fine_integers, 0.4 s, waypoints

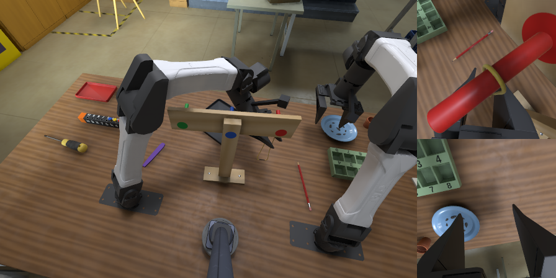R 399 -297 127, -2 5 -100, 0 100 5, 75. L 257 -110 167, -38 -62 -68, -77 62 -13, 31. Camera -90 14 634, 56 11 -82, 20 -98 0
39911,-29659,12739,16,-31167,-768,7500,25704,-11002,16730,9764,-21948,5860,3094

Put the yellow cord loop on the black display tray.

39910,-29654,12738,18,-31166,-768,7500,25710,-11001,16541,9843,-21905,5818,0
